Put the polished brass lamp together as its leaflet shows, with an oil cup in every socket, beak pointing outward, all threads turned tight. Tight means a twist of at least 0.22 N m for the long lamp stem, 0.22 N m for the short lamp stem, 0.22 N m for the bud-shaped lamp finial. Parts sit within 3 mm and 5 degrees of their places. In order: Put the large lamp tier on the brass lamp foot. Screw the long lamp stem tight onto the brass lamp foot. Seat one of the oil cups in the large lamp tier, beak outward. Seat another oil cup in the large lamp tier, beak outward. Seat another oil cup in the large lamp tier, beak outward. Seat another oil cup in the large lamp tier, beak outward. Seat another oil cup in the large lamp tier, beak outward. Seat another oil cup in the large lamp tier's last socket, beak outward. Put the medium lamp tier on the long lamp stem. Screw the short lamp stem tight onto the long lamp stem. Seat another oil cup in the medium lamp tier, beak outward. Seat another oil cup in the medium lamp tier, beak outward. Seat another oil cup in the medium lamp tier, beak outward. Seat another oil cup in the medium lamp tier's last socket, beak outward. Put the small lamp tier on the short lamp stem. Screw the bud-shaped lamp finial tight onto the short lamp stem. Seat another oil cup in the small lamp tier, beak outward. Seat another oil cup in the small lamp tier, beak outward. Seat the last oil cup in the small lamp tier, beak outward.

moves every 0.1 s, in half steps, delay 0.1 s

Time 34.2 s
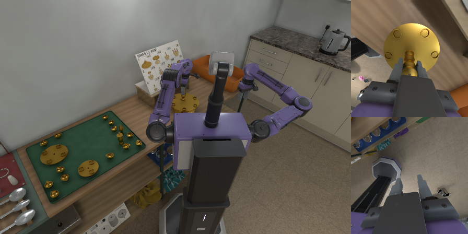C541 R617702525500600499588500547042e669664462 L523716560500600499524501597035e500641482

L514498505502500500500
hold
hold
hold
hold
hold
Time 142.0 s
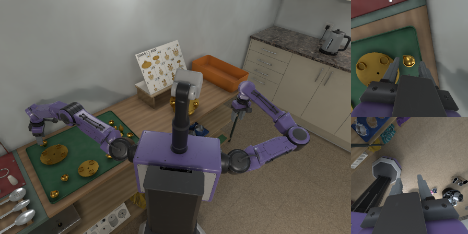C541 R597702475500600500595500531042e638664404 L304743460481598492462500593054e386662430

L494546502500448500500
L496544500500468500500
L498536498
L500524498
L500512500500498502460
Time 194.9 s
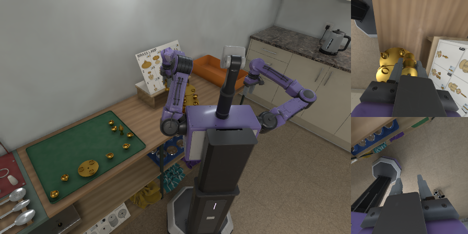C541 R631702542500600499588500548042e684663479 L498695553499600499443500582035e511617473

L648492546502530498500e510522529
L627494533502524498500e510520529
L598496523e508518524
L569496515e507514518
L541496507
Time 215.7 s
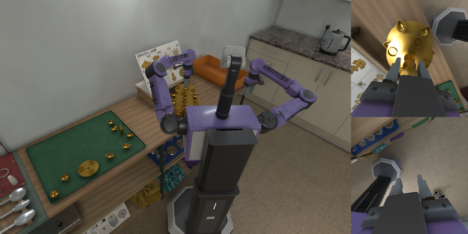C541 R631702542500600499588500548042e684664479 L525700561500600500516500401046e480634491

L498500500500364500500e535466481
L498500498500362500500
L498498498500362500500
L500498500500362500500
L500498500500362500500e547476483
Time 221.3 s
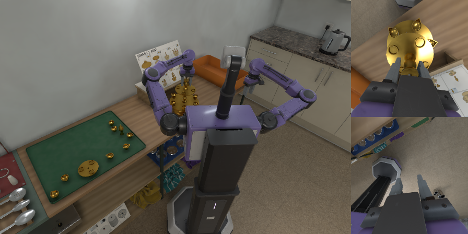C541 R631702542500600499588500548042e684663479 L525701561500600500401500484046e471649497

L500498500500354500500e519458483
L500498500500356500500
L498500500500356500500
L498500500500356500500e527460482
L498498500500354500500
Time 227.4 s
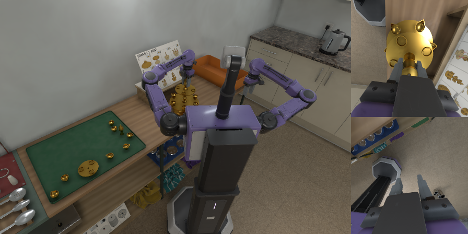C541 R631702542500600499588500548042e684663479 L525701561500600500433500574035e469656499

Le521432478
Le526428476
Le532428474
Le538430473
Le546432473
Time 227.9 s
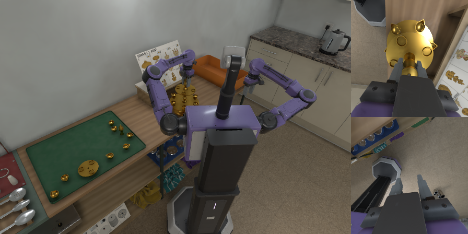C541 R631702542500600500588500548042e684663479 L525701560501600500434501575035e474641494

L500500498e552434472
Le550444474
hold
L500500500
hold
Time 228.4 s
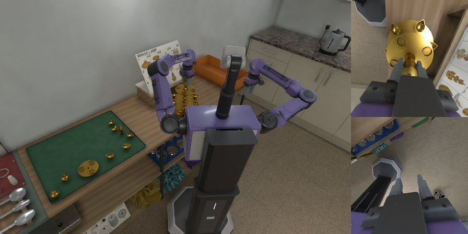C541 R631702542500600499588500548042e684663479 L525701560501600499434501575035e482632490

hold
L500498500502500502511
Le494504502
L500494500
L500490500e488510505
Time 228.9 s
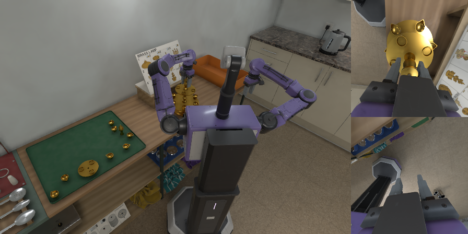C541 R631702542500600500588500548042e684663479 L525700560500600500434500575046e482632490

L498478500e488508503
L498460500502498502500e488506501
L500428500e498494494
L500400500500496500500
L494392500500494500500
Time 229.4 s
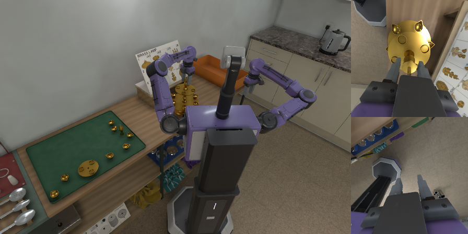C541 R631702542500600499588500548042e684664479 L525693561499600501433499575046e480633490

L482402501500488500504
L450432506500474500500
L414462510500458500503
L375496513500438500500
L352518510500420500500
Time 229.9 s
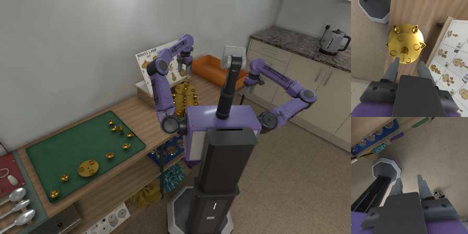C541 R631702542500600500588500548042e684664479 L514677562499600501420499559053e479629485

L342536505500408500500
L344546499498400500500
L349552491500398500500
L355554486500396500500
L362556480500396500500
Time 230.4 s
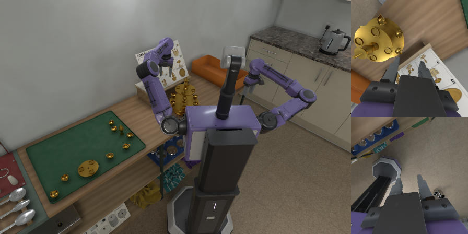C541 R631702542500600499588500548042e684664479 L486685562500600500400500503053e469629481

L368556475500396500500
L372558471500396502500
L375558465498396502500
L379560460498396500500
L382562454500396500500
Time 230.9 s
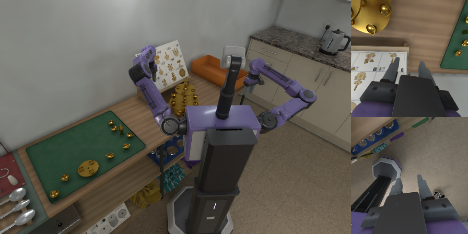C541 R631702542500600499588500548042e684664479 L458698556500600499429499430053e459629473

L382566450500396500500
L384568444500398502500
L385572438500396500500
L387574432500398500500
L384578426500396500500
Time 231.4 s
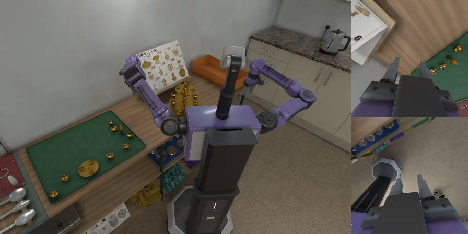C541 R631702542500600499588500548042e684664479 L434712544501600500493500400053e454630467

L384582418498398500500
L385586412498400502500e468518478
L389588408498406502500e468520478
L395588403500414502500
L403586403500422500500
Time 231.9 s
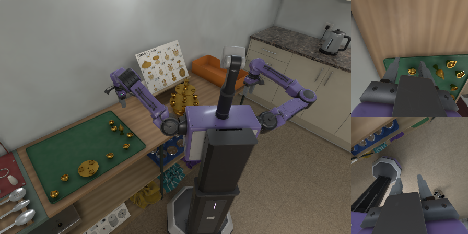C541 R631702542500600499588500548042e684663479 L414727529501600499553499415053e449633464

L416578412500434500500
L430566423500450500500
L450548441498468502500
L465534458
L480518477
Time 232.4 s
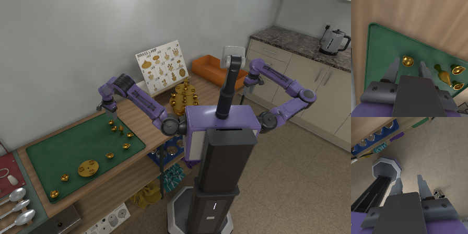C541 R631702542500600499588500548042e684663479 L399741513501600500581499442053e443638460

hold
L498502496
hold
hold
hold
L500514500502498500500
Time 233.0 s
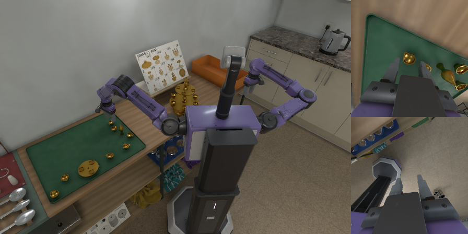C541 R631702542500600500588500548042e684663479 L397743511501600499582499443053e442639459

L498528500502494500500
L498542500
L496546500
L498542500
L500532500
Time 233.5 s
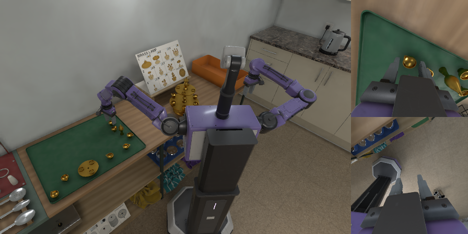C541 R631702542500600500588500548042e684663479 L397749511501600500583499445053e441642461

L500518500
L502510500500500502460
L500504500500500502460
L500502500500500500464
hold
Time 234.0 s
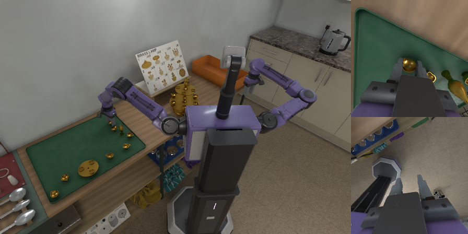C541 R631702542500600500588500548042e684663479 L397752511500600500583500445036e440644462

hold
hold
L500484500
L502462502
L515428509502502502500
L531402518
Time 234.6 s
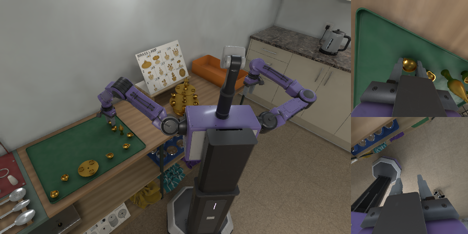C541 R631702542500600499588500548042e684663479 L397750511501600500583500445036e440643461

L559390536500504502500
L584390552498506500500
L607402567498506498500
L618412574498508498500
L626420577500508498500
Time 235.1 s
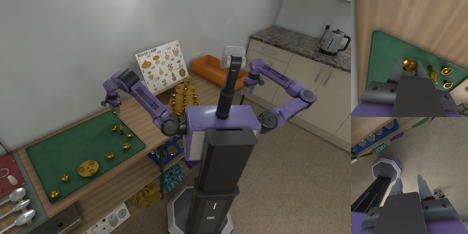C541 R631702542500600499588500548042e684663479 L411729520499600500582501442036e452628461

L630426579500508500500
L632430581500508500500
L632434583500510500500
L632436583500510498500
L634438585500510498500
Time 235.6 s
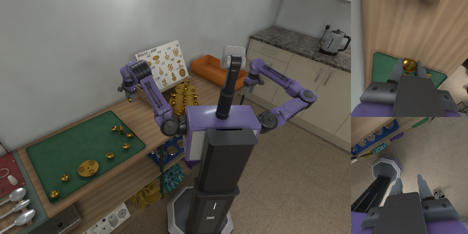C541 R631702542500600500588500548042e684663479 L436714536499600500578501438036e466621467

L634440583500510498500
L634444585500510498500
L636446585500510498500
L636450585500510500500
L636452585502510500500
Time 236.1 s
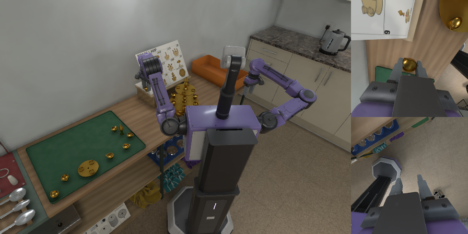C541 R631702542500600500588500548042e684663479 L462703553500600500574500432036e479621476

L636454585502510500500
L638456584502510498500
L638460584500510498500
L640464582500510498500
L642468578500510500500
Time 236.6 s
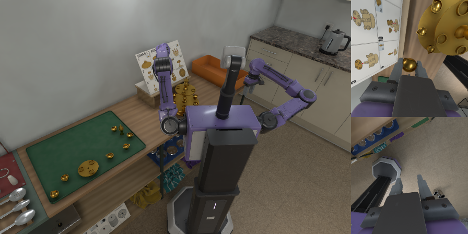C541 R631702542500600500588500548042e684663479 L490694570500600500569500427036e492628489

L645472564502510500500
L645476544502510500500
L635488509
L619502478502506500500
L592526461
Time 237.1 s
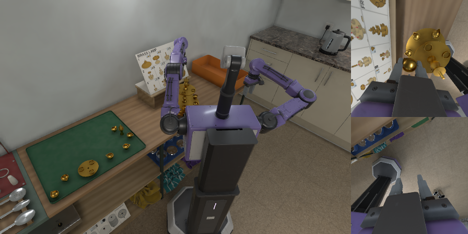C541 R631702542500600499588500548042e684663479 L518689580499600500564501423036e506638496

L565546461500504498500
L538554473
L517550489
L504532498500502500500
hold
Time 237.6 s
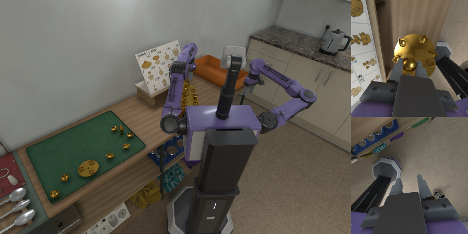C541 R631702542500600499588500548042e684663479 L529697575500600500563500422036e510634493

L500504498
hold
hold
hold
L500512498
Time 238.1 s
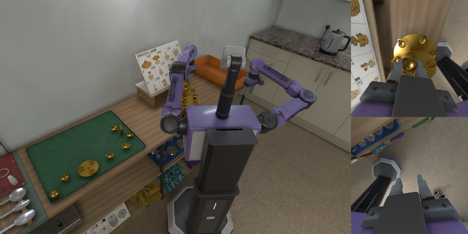C541 R631702542500600499588500548042e684663479 L529699575500600501562501422036e510634493

L500524494498500500500
L500532494
L500530496
L500526498
L500518498
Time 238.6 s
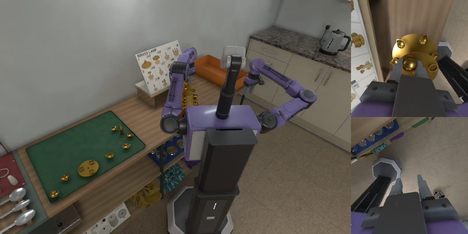C541 R631702542500600499588500548042e684663479 L529704574500600500562500422036e510635493

L500510498
hold
hold
L500500500
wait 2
L500498500500502500510
hold
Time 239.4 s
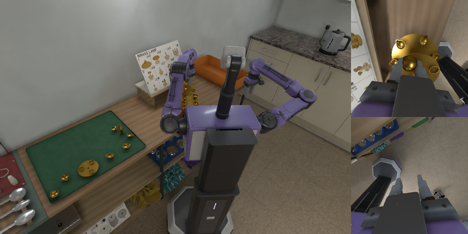C541 R631702542500600499588500548042e684663479 L529706574500600500562500422036e510635494

L500496500
L500492500
L500478498
L498464500500498500500
L486452507500494500500
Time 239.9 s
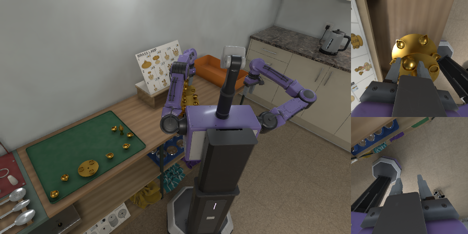C541 R631702542500600499588500548042e684663479 L529705574500600500562500421046e510635493

L467450516500488500506
L430458535500476500500
L397470549500462498500
L373484553500450498500
L365498542500444500500
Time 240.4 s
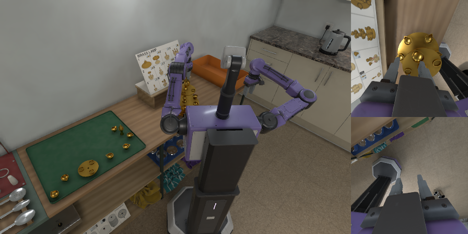C541 R631702542500600500588500548042e684663479 L521696578500600500570500428052e506637496

L364512508500440500500
L368522471500436502500
L379530428500428502500
L388536396500422502500
L399542373502418500500
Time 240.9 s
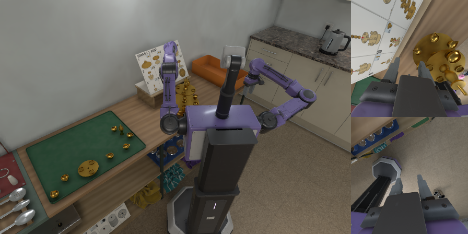C541 R631702542500600499588500548042e684663479 L494698579500600499593500464052e495636495

L406546362502416500500
L412548358500414500500e504428416
L416552358498414500500
L416554360498414500500
L416558360498414500500
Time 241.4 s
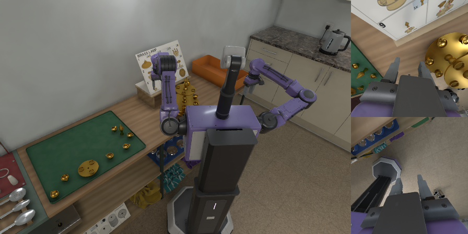C541 R631702542500600499588500548042e684663479 L473708550500600501596500527052e494617475

L416560362498416500500
L418562361498416500500
L418564363498420500500
L418566363500422500500
L418568365500426500500
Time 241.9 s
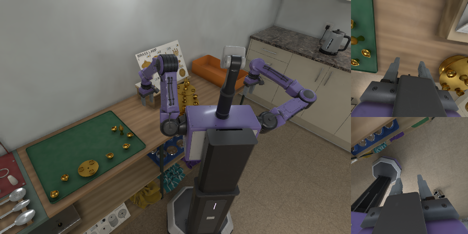C541 R631702542500600499588500548042e684663479 L457721522500600501565499576052e492613467

L420570367500428500500
L421572369498434500500
L423572373498438502500
L432568385498448502500
L441560402498458502500
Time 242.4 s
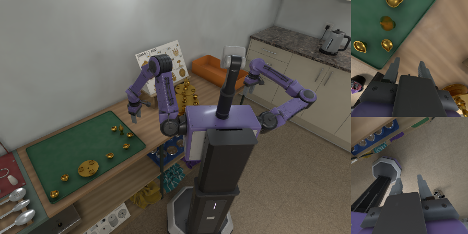C541 R631702542500600499588500548042e684663479 L441735496500600501523499597052e482614466

L457546425498474500500
L468532448
L482518471
hold
hold
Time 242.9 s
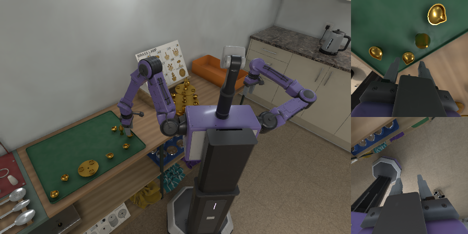C541 R631702542500600500588500548042e684663479 L434743483500600501508499600052e473616465

hold
hold
L498514500500502502500
L496528500500506502500
L496542500
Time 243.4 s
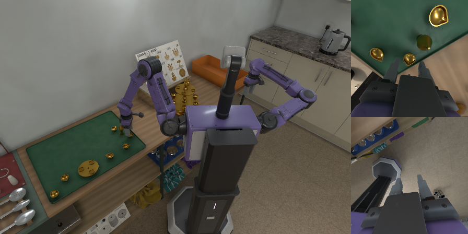C541 R631702542500600500588500548042e684663479 L433743483500600500508500600052e473616465

L496546502
L498540502
L500530500
L500518500
L500508500500500500460
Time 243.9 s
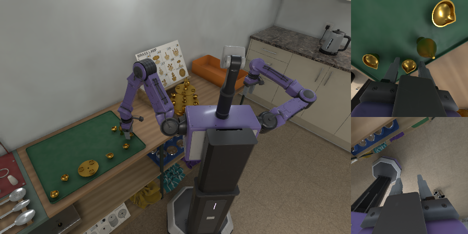C541 R631702542500600500588500548042e684663479 L433751483499600500511500599052e467621468

L500504500500500500460
L500502500500500500464
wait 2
L500484500
L502464506500502500500
L510442525500508500500
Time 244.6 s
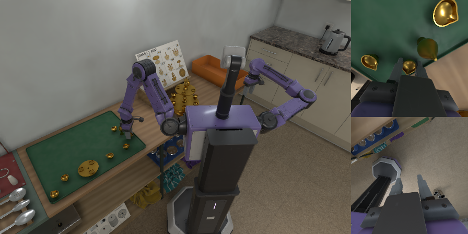C541 R631702542500600499588500548042e684663479 L433750483499600500511500599036e468620468

L520430551500516500500
L534422582500530500500
L546418609500540500500
L559416622500550500500
L569418625500558500500
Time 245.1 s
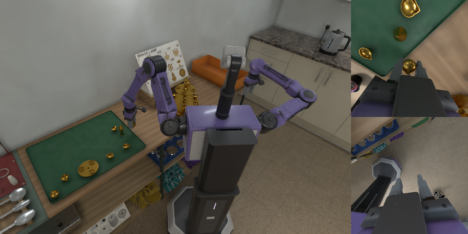C541 R631702542500600499588500548042e684663479 L439735499499600500531500595036e482615468

L579420625500564500500
L587420622500570498500
L596422615500574498500
L604426609500578498500e538496497
L613428600500580500500e536496497
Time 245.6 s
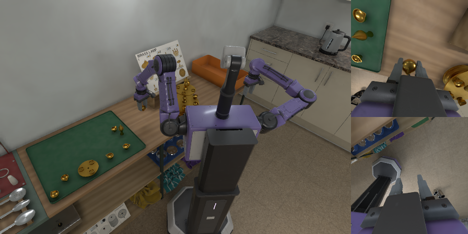C541 R631702542500600500588500548042e684663479 L456720523499600500571501570036e493613467

L623430594500582498500e530498498
L632434583500582498500
L640438574500582498500
L645444562500580498500
L652446553502576498500
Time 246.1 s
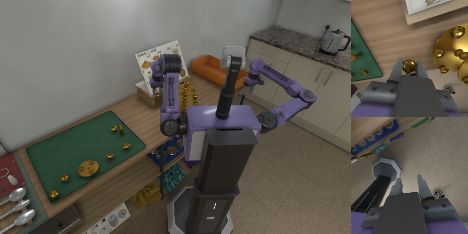C541 R631702542500600499588500548042e684663479 L482707540499600500598501522036e499612467

L657452541502570498500
L657458531502564498500
L646468520500554498500
L627478511500542498500
L599490505500528498500
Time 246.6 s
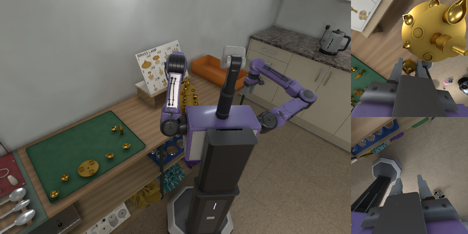C541 R631702542500600500588500548042e684663479 L512699546499600500598501479036e506613468

L570500501
L540502501
L518502501500502500500
hold
hold
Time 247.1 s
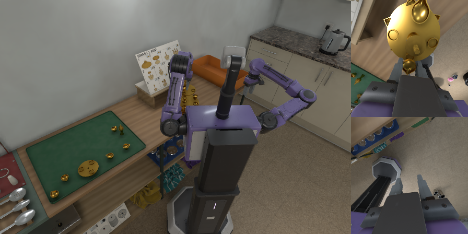C541 R631702542500600499588500548042e684663479 L521699547500600500596500473036e509614469

hold
L502512502
L502524504
L502534504
L502534504
L500526502
